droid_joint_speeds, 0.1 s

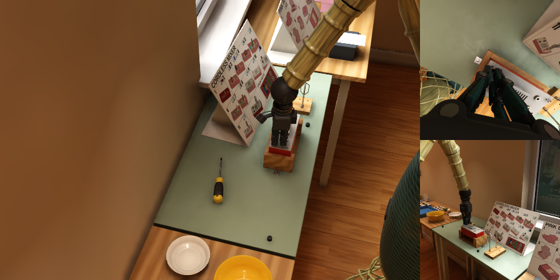R joints 149 17 11 127 -44 -31 18, 589 -225 132, 1 -1 -100, 38 -93 1, 8. Torso joints 626. Base. Camera 286 888 1393, 31 -60 -74, -91 -42 -4

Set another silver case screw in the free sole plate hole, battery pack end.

[-0.02, -0.02, -0.02, 0.03, -0.02, 0.06, 0.02, 1.00, 0.000, 0.000, 0.000, 0.00]
